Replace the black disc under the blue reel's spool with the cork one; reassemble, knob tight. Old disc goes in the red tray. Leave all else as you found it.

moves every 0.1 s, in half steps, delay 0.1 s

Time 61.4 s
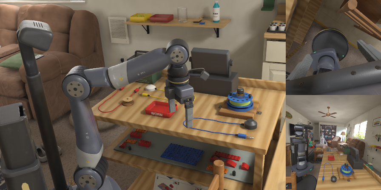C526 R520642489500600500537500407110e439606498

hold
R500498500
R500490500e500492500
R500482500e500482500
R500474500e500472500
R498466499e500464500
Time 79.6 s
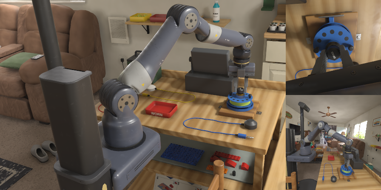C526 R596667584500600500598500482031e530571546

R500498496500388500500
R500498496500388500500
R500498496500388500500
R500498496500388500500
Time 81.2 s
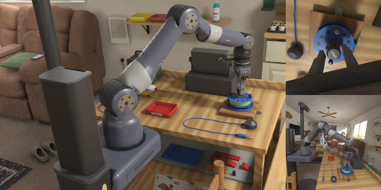C526 R596667584500600500512500599042e530572546

R498500499500610500500
R498498499500610500500
R498498499500610500500
R499498497500614500500
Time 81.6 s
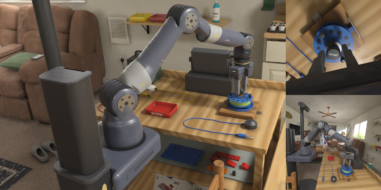C526 R596667584500600500581500558042e530572546

R499498497500614500500
R498498499500612500500
R498498499499610502500
R498500499499610502500
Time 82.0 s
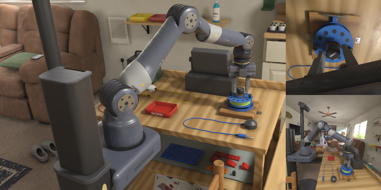C526 R596667584500600500598500478042e530571545

R499500497500612500500
R498498499500612500500
R498496499500610500500
R498498499500612500500
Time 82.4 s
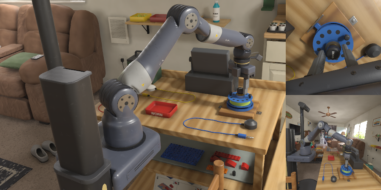C526 R596667584500600500549500413042e530572546

R498498499500612500500
R498498499500612500500
R499500497500612500500
R499500497500612500500
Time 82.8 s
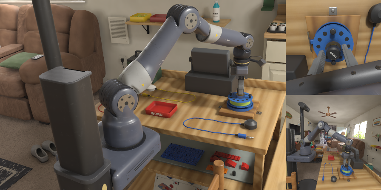C526 R596667584500600500468500405042e530571546

R498498499500612500500
R498498499500614500500
R498498499500612500500
R499498497500610500500
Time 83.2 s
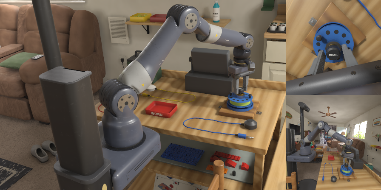C526 R596667584500600500408500460042e530572546

R498498499500614500500
R500498500500612500500
R500498500500610500500
R498498499500604500500
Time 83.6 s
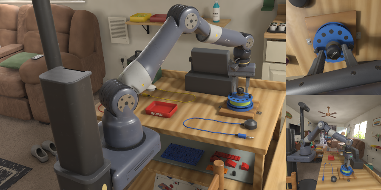C526 R596667584500600500409500542042e530572546

R498498499500566500500
hold
hold
R499498497500500500460
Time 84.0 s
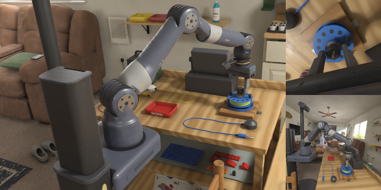C526 R596667584500600500432500574042e530572546

R499498497500500500460
R499498497500500500460
hold
hold
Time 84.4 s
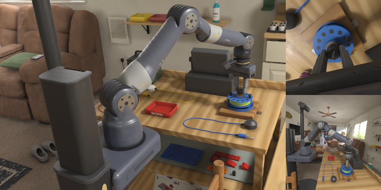C526 R596667584499600500433500574030e530572546

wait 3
R499498497501454498500
R499498497501406498500
R499498497500388500500
R499498497500386500500
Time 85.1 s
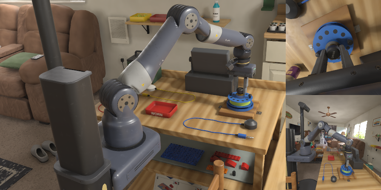C526 R596667584500600500412500548030e530572546

R499498497501388498500
R499498497501388498500
R499498497500388500500
R499498497501386498500
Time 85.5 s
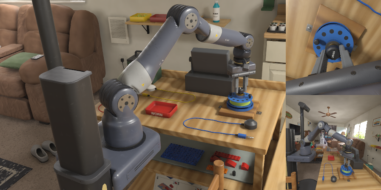C526 R596667584500600500405500467030e530572546

R501498498501386498500
R501498498500388500500
R501498498502388501500
R501498498503384499500
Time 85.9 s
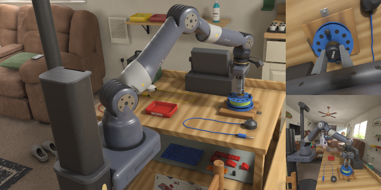C526 R596667584500600499461499408030e530572546

R501498498503388499500
R501498498503386499500
R501498498503388499500
R501498498502386501500
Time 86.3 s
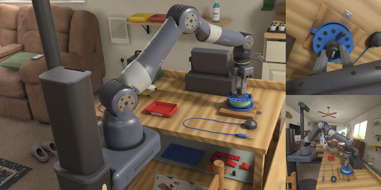C526 R596667584500600499542499409030e530572546

R501498498502388501500
R500498500502386501500
R500498500502388501500
R500498500502388501500
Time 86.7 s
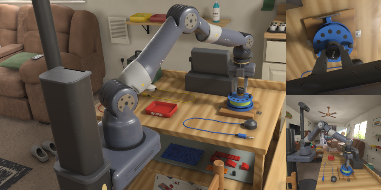C526 R596667584500600499596500472029e530572546

R500498500502384501500
R498498499502386501500
R498498499502386501500
R498498499500388500500
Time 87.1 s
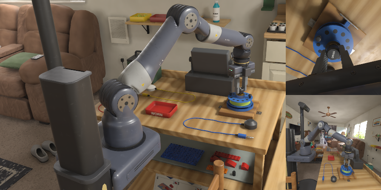C526 R596667584500600500585500552029e530571546

R498498499500388500500
R498498499500388500500
R499498497500388500500
R499498497500396500513
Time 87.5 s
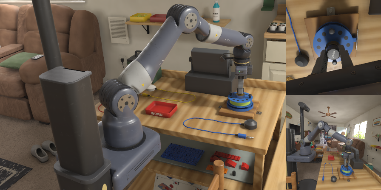C526 R596667584500600500518500598029e530571546

R499498497500434500500
R498498499500476500500
hold
R498500499500508500500
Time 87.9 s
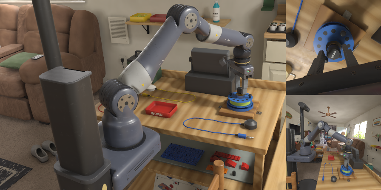C526 R596667584500600500469500595042e530571546

R499500497500546500500
R499498497500588500500
R498498499500608500500
R498498499500612500500
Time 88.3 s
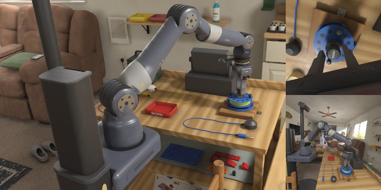C526 R596667584500600500501500600042e530571546

R498498499500614500500
R498498499500612500500
R498498499500610500500
R498498499500610500500
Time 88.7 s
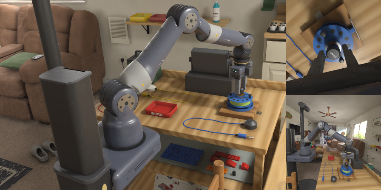C526 R596667584500600500576500565042e530571546

R498498499500612500500
R498498499500612500500
R498498499500612500500
R499498497500612500500
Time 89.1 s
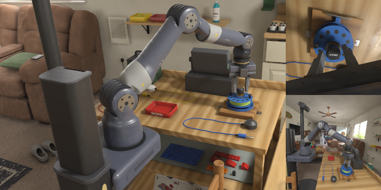C526 R596667584500600500599500488042e530571546

R499498497500612500500
R499498497500612500500
R498500499500612500500
R498500499500612500500
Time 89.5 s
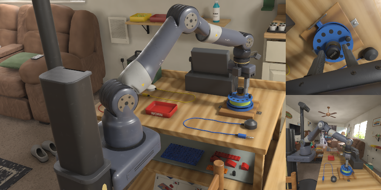C526 R596667584500600500558500419042e530571546

R498498499500610500500
R498498499500610500500
R498498499500612500500
R498498499500604500500
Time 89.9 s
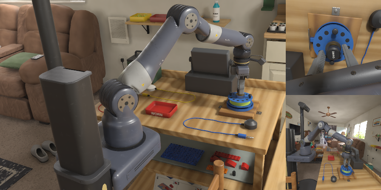C526 R596667584500600499479499402042e530572546

R499498497501566498500
R499498497501526498500
hold
R498498499500500500460
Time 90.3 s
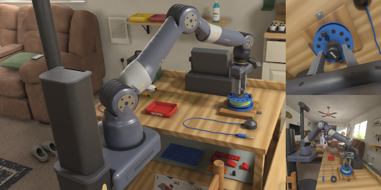C526 R596667584500600500434500425042e530571546

R498498499500498500460
R498500499500498500464
hold
R498500499500492500500
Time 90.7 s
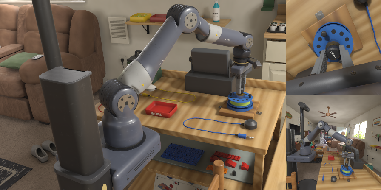C526 R596667584500600500434500425030e530571546

R498500499500454500500
R498500499502412501500
R498500499502392501500
R498500499500390500500
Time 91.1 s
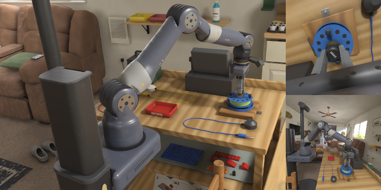C526 R596667584500600500463500407029e530571546

R498498499500386500500
R498498499500388500500
R498498499500388500500
R498498499500388500500
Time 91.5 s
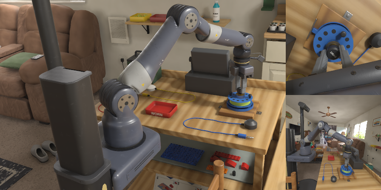C526 R596667584500600500543500410029e530571546

R498498499500390500500
R498498499502388501500
R499498497502388501500
R499498497500388500500
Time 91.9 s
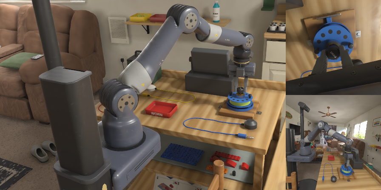C526 R596667584500600500596500472029e530571546

R499498497500388500500
R498496499500388500500
R498496499500388500500
R499496497500388500500
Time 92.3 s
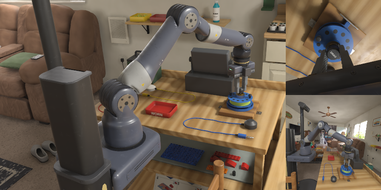C526 R596667584500600500585500552029e530571546

R499496497500390500500
R498496499500390500500
R500496500500388500500
R498496499502396501500
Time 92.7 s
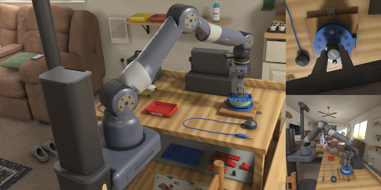C526 R596666584500600500518500598029e530571546

R499496497502434501500
hold
R498498499500496500500
hold
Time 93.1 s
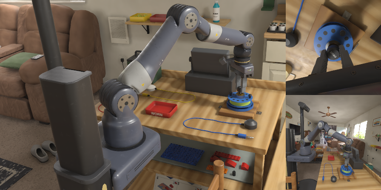C526 R596666584499600500469500595029e530571545

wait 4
R496498498
hold
hold
hold
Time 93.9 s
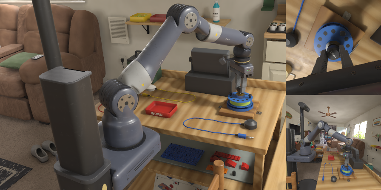C526 R596666584499600500468500595029e530571545

R499486497
R495474497501502498500
R468470497501512498500
R438480498500524500500
R418498499499530502500
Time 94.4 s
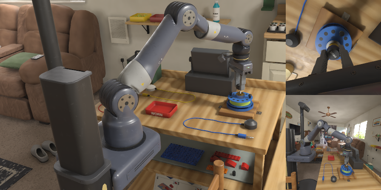C526 R593662584500600500472500596029e527567544

R411516500499532502500
R407526498500532500500
R407530498500532500500
R407530498500532500500
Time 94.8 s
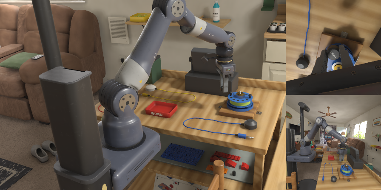C526 R575665584500600500495500600029e517559544

R409530499500532500500
R407530498499532502500
R410530497499532502500
R413536499500534500500
